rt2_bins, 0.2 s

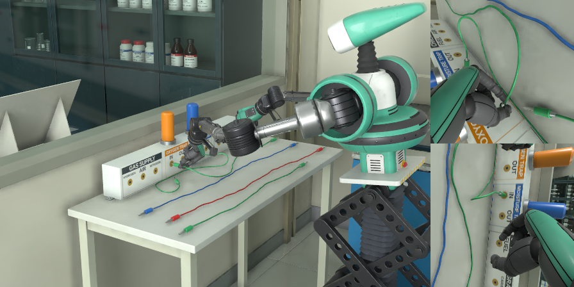R 589 -158 905, 41 -51 -76, 71 70 -9, 16, tips 15 25 124, 15 69 125, 6 44 74, -10 40 66, -21 39 59. L 686 119 832, 65 25 -72, 0 94 34, 0, tips 15 -37 124, 16 -59 126, 7 -44 74, -10 -40 65, -21 -39 59. Base. Camera -616 1866 1574, 53 -80 -29, -83 -55 0

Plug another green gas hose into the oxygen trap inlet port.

0 128 128 128 128 128 128 212 128 128 128 128 128 128 128 128 128 128 128 128 128 128 128 129 128 128 128 128 128 255 128 127 128 129 131 128 128 128 128 128 128 128 128 128 128 128 128 128
